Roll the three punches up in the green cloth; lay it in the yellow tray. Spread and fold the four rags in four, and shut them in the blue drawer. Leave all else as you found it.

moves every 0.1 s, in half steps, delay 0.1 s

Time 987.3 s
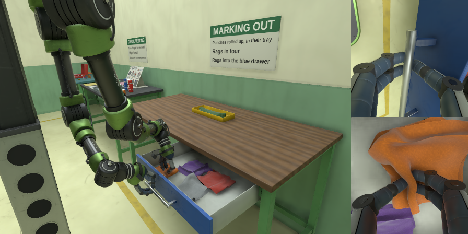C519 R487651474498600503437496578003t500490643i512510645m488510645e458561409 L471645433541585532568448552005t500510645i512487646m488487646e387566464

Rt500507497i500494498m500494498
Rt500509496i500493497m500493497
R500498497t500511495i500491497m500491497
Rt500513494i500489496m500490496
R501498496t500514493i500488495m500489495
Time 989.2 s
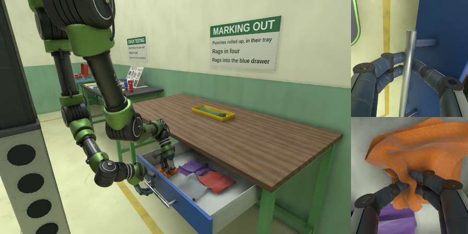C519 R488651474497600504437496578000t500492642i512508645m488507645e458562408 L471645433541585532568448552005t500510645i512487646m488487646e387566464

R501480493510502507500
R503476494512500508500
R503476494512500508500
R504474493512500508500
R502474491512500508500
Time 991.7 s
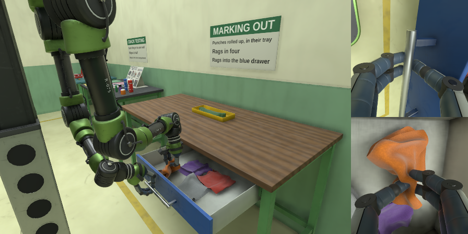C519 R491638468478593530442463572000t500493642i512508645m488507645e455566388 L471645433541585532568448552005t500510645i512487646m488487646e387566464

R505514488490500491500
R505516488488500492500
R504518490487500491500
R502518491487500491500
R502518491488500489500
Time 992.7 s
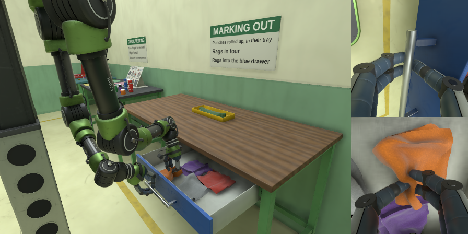C519 R494645465490599514438483577000t500493642i512508645m488507645e456565394 L471645433541585532568448552005t500510645i512487646m488487646e387566464

R500520497487500491500
R499520499488500489500
R499518499490500491500
R497514497493500493500
R499508499
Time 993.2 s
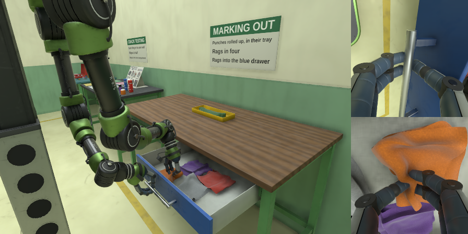C519 R494650464496600506438493578000t500493642i512508645m488507644e457564398 L471645433541586532568448552005t500510645i512487646m488487646e387566464

hold
hold
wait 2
R499502499499500499500
R499504499497500497500
R499508499496500496500
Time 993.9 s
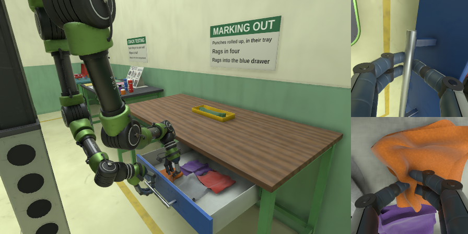C519 R494650464497600505438495578000t500493642i512508645m488507644e457564399 L471645433541585532568448552005t500510645i512487646m488487646e387566464

R499508499496500496500
hold
hold
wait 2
Rt500511495i500490496m500491496
Rt500509496i500492497m500493497
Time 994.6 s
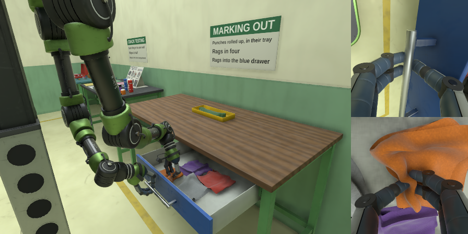C519 R494652464499600503437497578000t500492643i512508645m488507645e458564400 L471645433541586532568448552005t500510645i512487646m488487646e387566464

R497500500t500508497i500493497m500494498 Li500519490m500517492
Rt500502499i500497499m500498499
Rt500495502i500504501m500505501
Rt500493503i500506502m500507502
Rt500492503i500507502m500507502
Rt500494502i500504501m500504501
Rt500493501i500503500m500503500
Rt500494501i500502500m500502500
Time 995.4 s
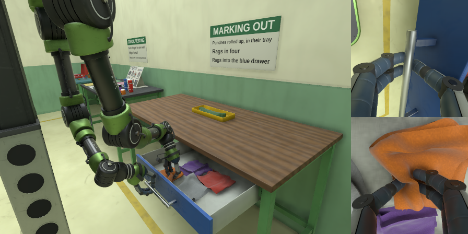C519 R494652464499600503437497578013t500484646i512514647m488514646e458564401 L471645433541585532568448552005t500510645i512487646m488487646e387566464

Rt500493501i500503500m500503500
R499500499
Rt500499499i500504500m500503500
R497500500m500503500
Rt500499499i500504500m500504500
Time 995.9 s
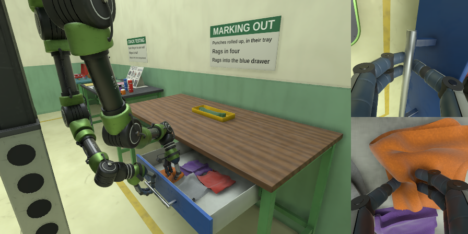C519 R494652464499600503437497578021t500479646i512518646m488518646e458564401 L471645433541586532568448552005t500510645i512487646m488487646e387566464

Rt500499500
Rt500498500i500505500m500504500
Rt500498500i500505500
R499500499t500497500i500507500m500504500
hold
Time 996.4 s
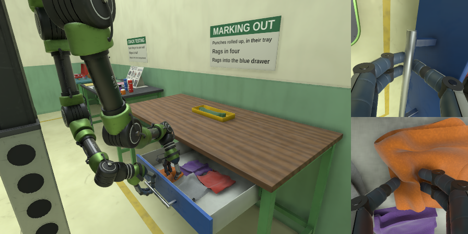C519 R494652465499600503437497578029t500476645i512523646m488522646e458564401 L471645433541586532568448552005t500510645i512487646m488487646e387566464

Rt500497500i500507500m500504500
hold
R497500500t500496500i500506500m500505500
Ri500504501m500505501
Rt500496500i500505501m500506501
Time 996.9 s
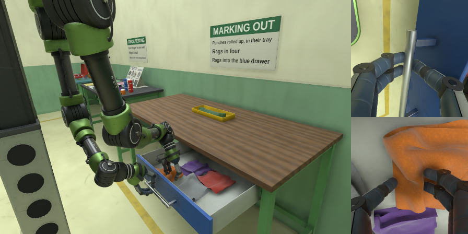C519 R494652465499600503437497578039t500472645i512530646m488527646e458564401 L471645433541586532568448552005t500510645i512487646m488487646e387566464

Rm500505501
Rt500497500i500504500m500506500
Ri500503500m500505500
hold
Ri500501500
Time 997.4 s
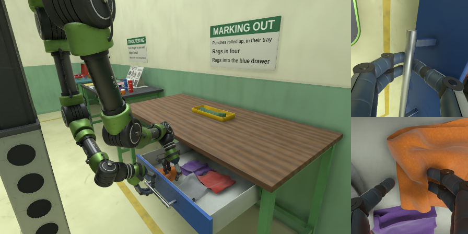C519 R494652465499600503437497578048t500468645i512534647m488533647e458564401 L471645433541586532568448552005t500510645i512487646m488487646e387566464

Ri500499500
Rm500501500
Ri500498500m500501500
Ri500497500m500499500
hold
R499498499t500498500i500498500m500501500
R499496499m500501500
R499494499t500497500i500501500m500503500
R499490499
R499484499t500497500i500503500
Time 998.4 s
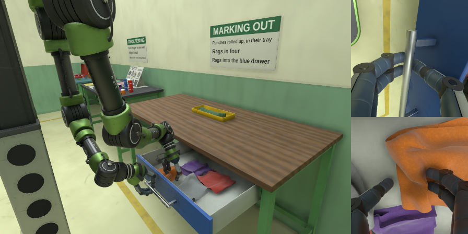C519 R494651465499600503437497578051t500466645i512533647m488535647e458564401 L471645433541586532568448552005t500510645i512487646m488487646e387566464

R499478499
R499472499503500503500t500498500
R499468499504500504500
R499464499504500504500t500498500i500501500m500501500
R499460499504500504500i500501500
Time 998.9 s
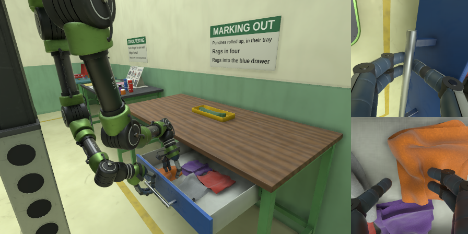C519 R494646465497600504438495578055t500463645i512535647m488536647e457564398 L471645433541586532568448552005t500510645i512487646m488487646e387566464

R500458497507500504500i500502500
R501456496509500505500m500501500
R508452485513500509500i500501500
R517446472519500515500
R525440460525500520500i500499500
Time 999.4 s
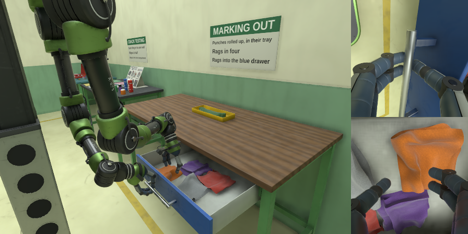C519 R495637463492599511438486577057t500462645i512537647m488536646e456565392 L471645433541586532568448552005t500510645i512487646m488487646e387566464

R531436453531500522500
R531436453531500522500
R529442456528500520500
R522454466522500514500
R513472479
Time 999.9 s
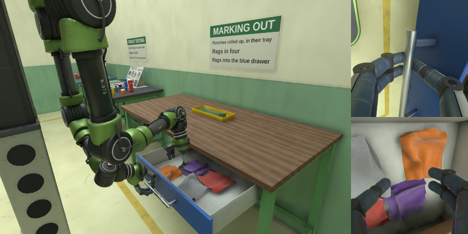C519 R501626456478593530442463572057t500462645i512536647m488537646e452566382 L471645433541586532568448552005t500510645i512487646m488487646e387566464

hold
R501494496
hold
hold
hold
R494510516496500496500
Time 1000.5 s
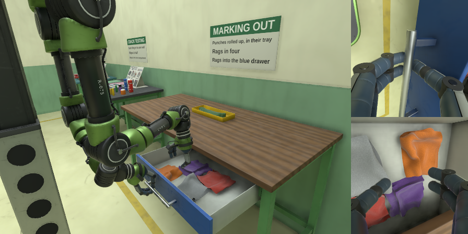C519 R502624454476592532443460571057t500462645i512536647m488537646e452566381 L471645433541586532568448552005t500510645i512487646m488487646e387566464

R491522534490500493500
R486536555484502488500
R482546565478502486500
R481550572475502483500
R480552573476502481500
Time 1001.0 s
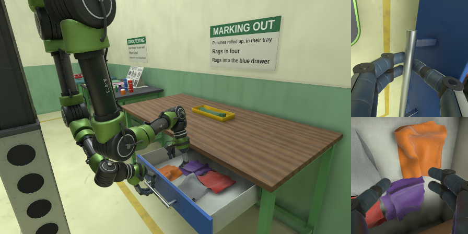C519 R500631464483596522441472576057t500462645i512536647m488537646e456566390 L471645433541586532568448552005t500510645i512487646m488487646e387566464

R482552565478502483500
R484552553479502484500
R488550540481500485500
R490550529482500487500
R494546519487500488500
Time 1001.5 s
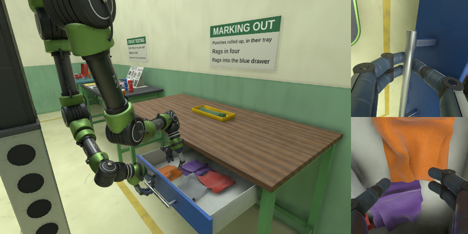C519 R497642474494600508439490579057t500462645i512536647m488537646e460562406 L471645433541586532568448552005t500510645i512487646m488487646e387566464

R494542513490500491500
R495536506493500493500
R496530502
R497526500
R499520499
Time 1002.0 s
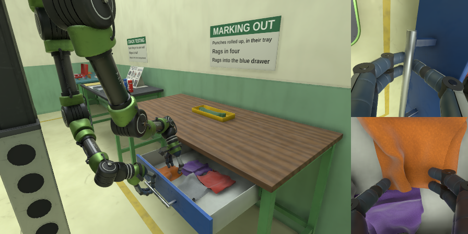C519 R497650476499600502439497579057t500462645i512536647m488537646e461559413 L471645433541586532568448552005t500510645i512487646m488487646e387566464

R499514499
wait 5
Rm500499500
R499500499
hold
Rt500499500i500502500m500501500
R497500500m500502500
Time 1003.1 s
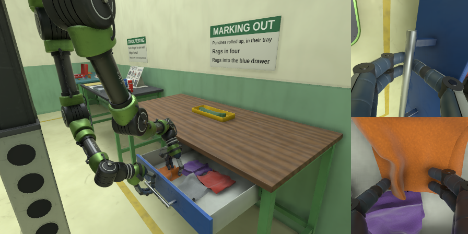C519 R496652476499600503439497579057t500462645i512536647m488536646e462559414 L471645433541586532568448552005t500510645i512487646m488487646e387566464

R496502502t500498500i500504500m500504500
hold
R496500502t500497500i500505500m500505500
R496500502i500505500
R495500503t500496500i500506500m500506501
R495500503i500506500m500505501
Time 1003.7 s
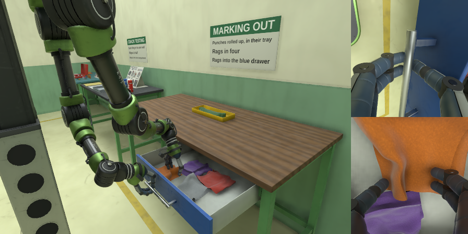C519 R496652477499600503439497579065t500459645i512541646m488541646e462559415 L471645433541586532568448552005t500510645i512487646m488487646e387566464

R495500503t500497500i500506500m500506500
R496502502i500505500
R496502502t500497500i500505500m500505500
R495500503499500499500
R495500503t500497500i500504500m500504500
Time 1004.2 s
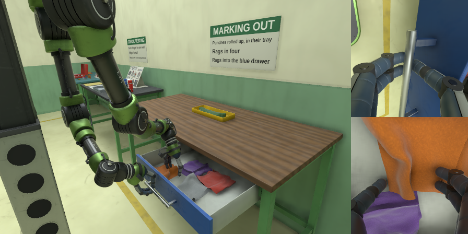C519 R495652477499600503439497579076t500455645i512548646m488548646e462558416 L471645433541586532568448552005t500510645i512487646m488487646e387566464

R495500503
R496502502t500497500i500504500m500504500
R495500503i500503500m500502500
Rt500496500i500504500m500503500
R495500503i500502500
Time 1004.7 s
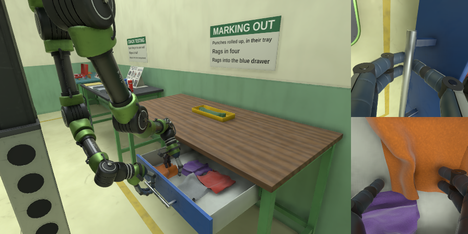C519 R495652478499600503439497579083t500451645i512552646m488552646e462558417 L471645433541586532568448552005t500510645i512487646m488487646e387566464

Rt500498500
Rm500500501
Ri500500501m500499501
Ri500499500
Rm500498500
Ri500498500m500498500
Rm500497500
R499498499500500500500m500498500
R499494499m500498500
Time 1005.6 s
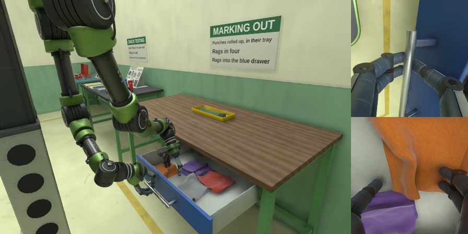C519 R494652479499600503439497579085t500449645i512552647m488552647e462558417 L471645433541586532568448552005t500510645i512487646m488487646e387566464

R497492497t500499500
R499488499
R499480499499496499500t500503500i500499500m500498500
R497468500499490499500t500507500i500496500m500496500
R497456500500480500500t500505500i500495500m500495500
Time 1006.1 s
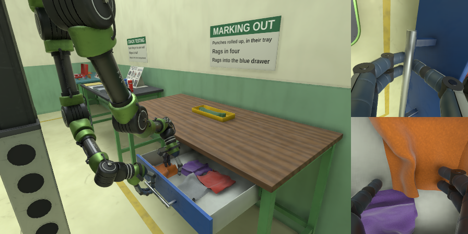C519 R494650479499600502438498579083t500450645i512551647m488550647e461559415 L471645433541586532568448552005t500510645i512487646m488487646e387566464

R496444502500472500500i500495500
R496442502500466500500t500503500i500495500m500495500
R495446503500462500500t500501500i500499500m500499500
R493458505499460501500t500508500i500496500m500495500
R492472506497456503500t500503500m500497500
